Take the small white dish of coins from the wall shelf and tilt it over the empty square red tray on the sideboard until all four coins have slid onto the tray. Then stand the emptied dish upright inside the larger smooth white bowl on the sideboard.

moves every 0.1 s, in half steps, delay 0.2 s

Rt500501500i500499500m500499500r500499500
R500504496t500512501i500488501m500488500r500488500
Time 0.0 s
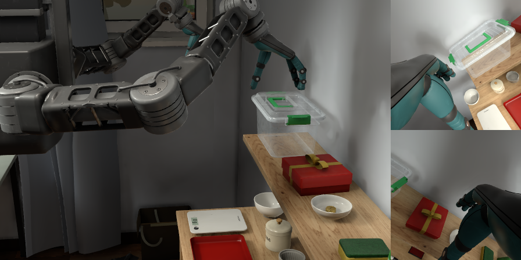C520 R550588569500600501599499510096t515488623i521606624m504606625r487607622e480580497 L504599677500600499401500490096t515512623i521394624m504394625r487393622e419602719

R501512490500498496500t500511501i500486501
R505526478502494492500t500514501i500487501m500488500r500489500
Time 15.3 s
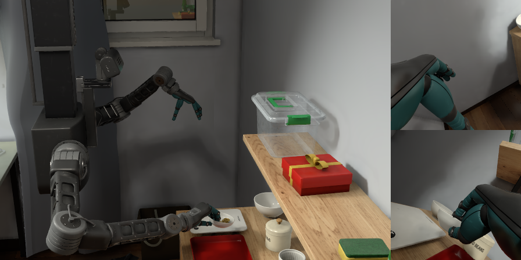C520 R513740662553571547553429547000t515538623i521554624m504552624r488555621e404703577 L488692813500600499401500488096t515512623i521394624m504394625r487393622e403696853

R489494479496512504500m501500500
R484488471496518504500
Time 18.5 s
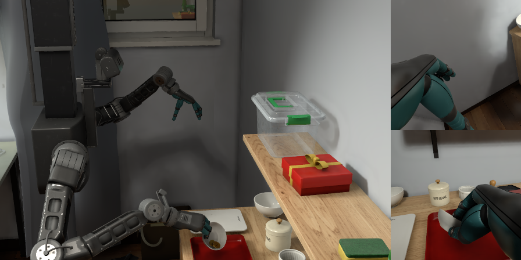C520 R507739645541573554588482457000t515539623i521554624m504552625r488554620e386735591 L488692813500600499401500488096t515512623i521394624m504394625r487393622e403696853

R514500503531520514500
R514498503531520512500i500491496m500499499
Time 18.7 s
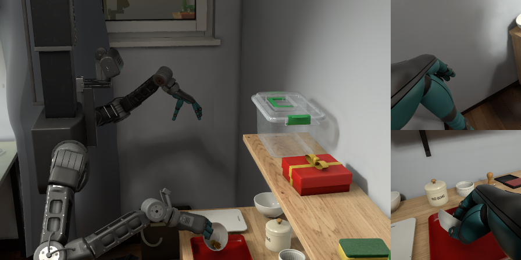C520 R508739645542569559586491449000t515539623i521554624m504551624r488554620e388738593 L488692813500600499401500488096t515512623i521394624m504394625r487393622e403696853

R514496501531520512500
R512494501531522512500
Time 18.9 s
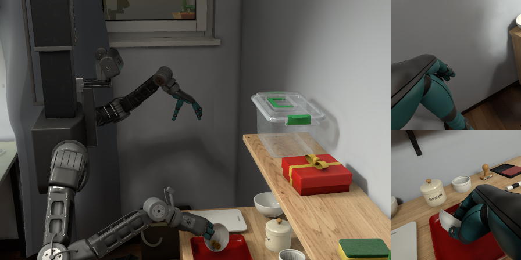C520 R510739646543565563582502443000t515539623i521554624m504551624r488553620e390740596 L488692813500600499401500488096t515512623i521394624m504394625r487393622e403696853

R512494501531522512500
R510494501531522512500
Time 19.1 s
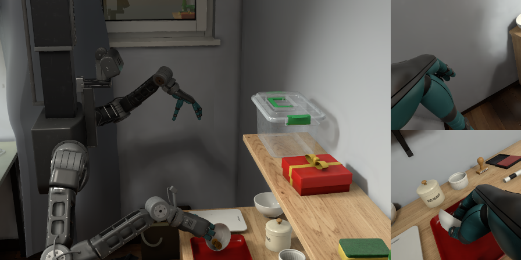C520 R511738646545559567577512438000t515539623i521554624m504551624r488553620e391743598 L488692813500600499401500488096t515512623i521394624m504394625r487393622e403696853

R508494502531522512500
R506494500529522515500
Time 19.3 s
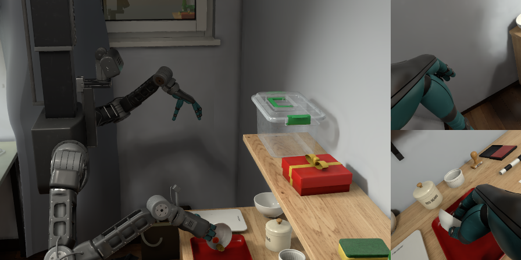C520 R512738646548554570572523434000t515539623i521554624m504551624r488553620e393745601 L488692813500600499401500488096t515512623i521394624m504394625r487393622e403696853

R506496500529524515500
R506496498529524513500
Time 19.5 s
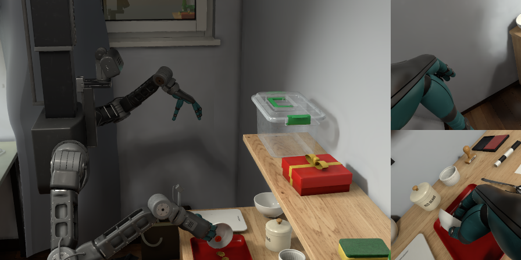C520 R513737646551548571565533432000t515539623i521554624m504551624r488553620e394747604 L488692813500600499401500488096t515512623i521394624m504394625r487393622e403696853

R506498496529524513500
R504498494527524513500
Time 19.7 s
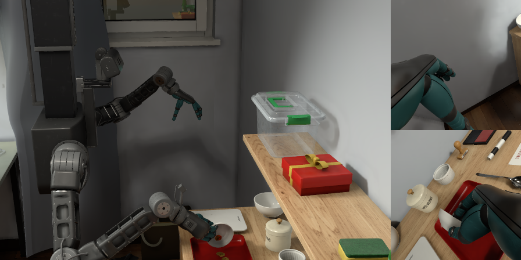C520 R514736646555543572557543430000t515539623i521554624m504552624r488553620e396749607 L488692813500600499401500488096t515512623i521394624m504394625r487393622e403696853

R504498492527524513500
R504498492525522511500e514520529
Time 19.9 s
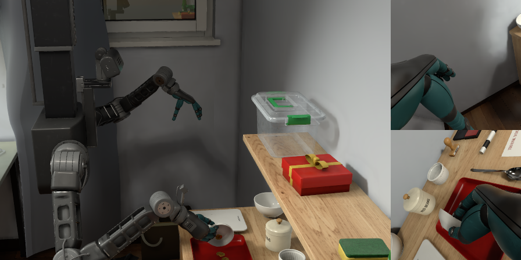C520 R514736646559539571549553431000t515539623i521554624m504552624r488554620e397751609 L488692813500600499401500488096t515512623i521394624m504394625r487393622e403696853

R502498494518518509500
R502498498512512505500
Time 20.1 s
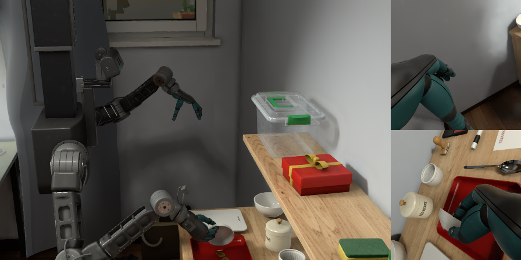C520 R515736645563535569541561432000t515539623i521554624m504552624r488554620e398753612 L488692813500600499401500488096t515512623i521394624m504394625r487393622e403696853

hold
hold
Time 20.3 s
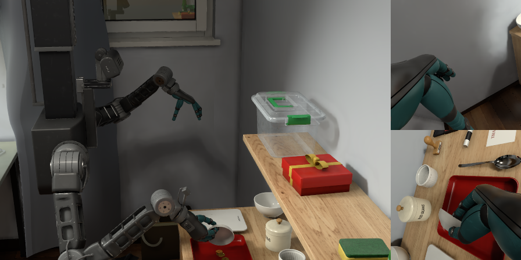C520 R515736644565533568537565433000t515539623i521554624m504552624r488554620e399754614 L488692813500600499401500488096t515512623i521394624m504394625r487393622e403696853

R500500498500500500500
hold
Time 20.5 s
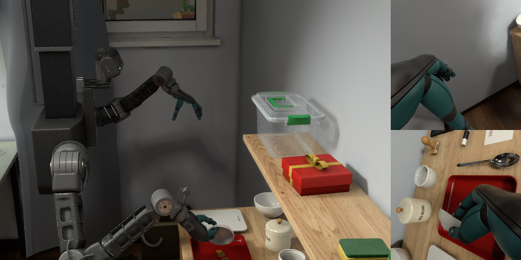C520 R515736644566533568536566434000t515539623i521554624m504552624r488554620e399754614 L488692813500600499401500488096t515512623i521394624m504394625r487393622e403696853

R500498500
R500494500498498500500
R500488500494494498500
